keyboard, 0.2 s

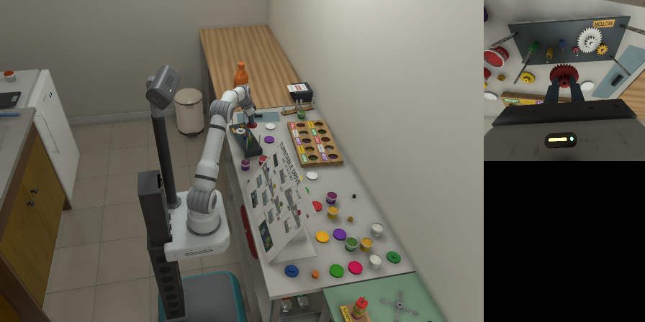R 72 1302 1773, 24 97 10, -38 0 92, 21. Base. Camera 1462, 1 67 74, 100 -1 0

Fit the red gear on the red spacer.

> a18 f9 w13 x4
